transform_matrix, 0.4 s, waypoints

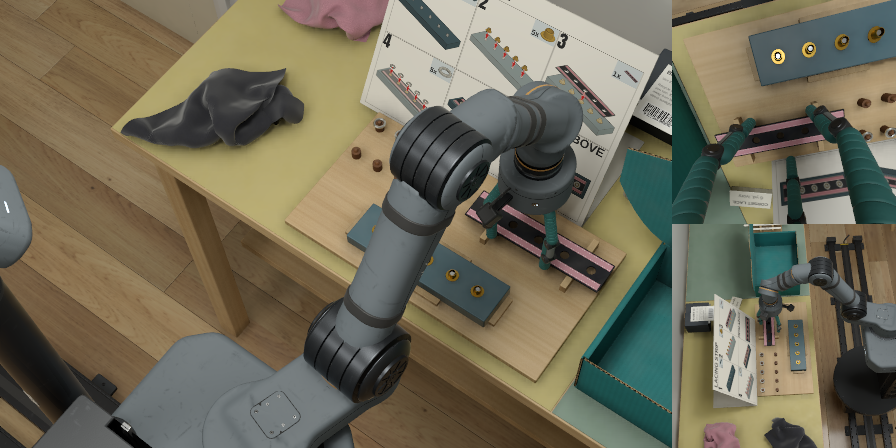R 557 -82 913, 0 0 -100, -51 86 1, 89. Camera -178 -441 2362, 35 36 -86, 60 -79 -8
matrix: -0.863 -0.505 -0.003 0.557 -0.505 0.863 0.004 -0.082 0.001 0.005 -1.000 0.913; gripper: 0.089

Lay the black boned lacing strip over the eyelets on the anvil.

matrix: -0.864 -0.504 0.005 0.563 -0.504 0.864 -0.001 -0.094 -0.004 -0.003 -1.000 0.901
